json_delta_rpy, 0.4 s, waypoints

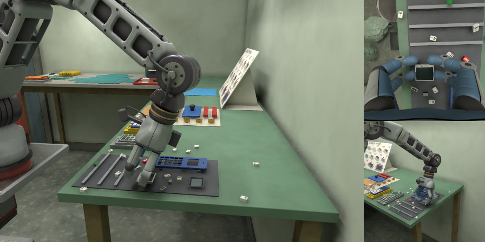R 804 -150 841, -38 0 -92, 0 100 0, 15, tips 18 -18 128, 18 13 127, -18 25 131, -18 -25 131. Base. Camera 964 -663 1141, -11 95 -31, 99 12 0

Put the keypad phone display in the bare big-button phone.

{"arm": {"position": {"x": -5.4, "y": 29.0, "z": 31.1}, "grip": 0.20, "thumb": {"thumb_x": 0.0, "thumb_y": -2.8, "thumb_z": 2.9}, "index": {"index_x": 0.0, "index_y": 7.9, "index_z": 3.9}, "middle": {"middle_x": 0.0, "middle_y": -7.7, "middle_z": -0.8}, "ring": {"ring_x": 0.0, "ring_y": 7.7, "ring_z": -0.8}}}
